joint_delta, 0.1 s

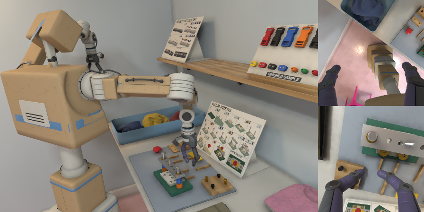R joints 90 80 -117 107 -63 -7 49, 269 -493 892, 1 1 -100, 41 91 1, 26, tips 0 -21 146, 0 21 147. L joints 139 12 -112 87 -84 48 -111, 377 158 1237, 0 0 -100, 0 -100 0, 126, tips 0 75 146, 0 -74 147. Torso joints 589. Base. Camera -624 -977 1497, 78 55 -30, 54 -83 -10

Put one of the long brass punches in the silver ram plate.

R457477487366563546366499t500500500i500500500 L500501500501500500500500 B500500500
